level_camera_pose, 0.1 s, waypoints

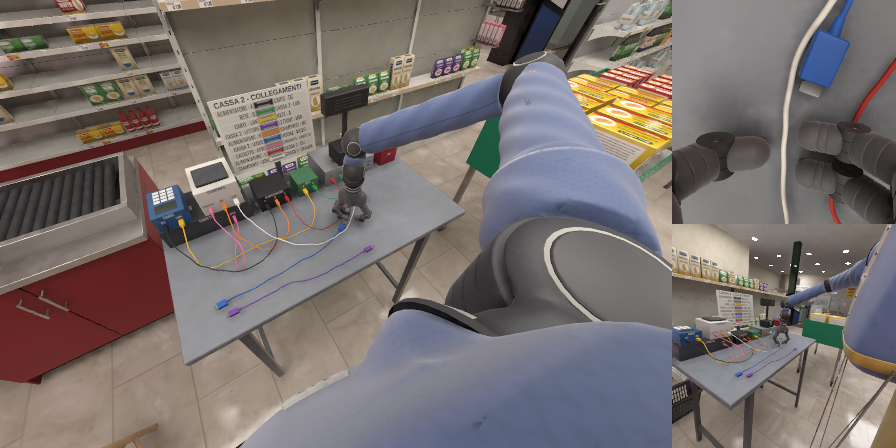R 63 780 686, 2 100 8, -95 -1 32, 17, tips 0 -21 159, 15 18 160, -15 19 160. Base. Head -36 50. Camera 785, 0 77 64, 100 0 0
R516695422502600508405499532017t500500500i500500500m500500500 B500500500 E500500

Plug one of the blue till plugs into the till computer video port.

R516695421503600509405500532015t500501500m500499501 B500501500 E503500
